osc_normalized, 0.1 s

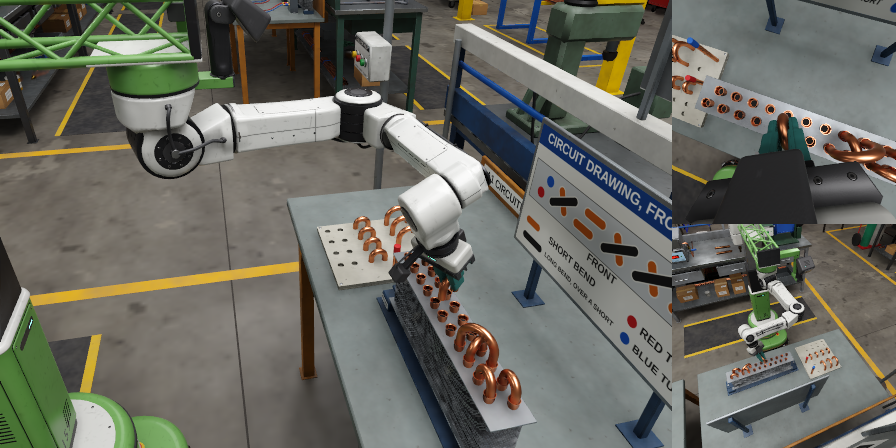R 812 -208 248, 41 24 -88, 50 -87 0, 15. Base. Camera 426 -890 856, 20 81 -55, 97 -22 2

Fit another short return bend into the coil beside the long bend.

[0.008, -0.067, -0.035, -0.002, -0.003, 0.005, 1.00, 0.000, 0.000, 0.000]
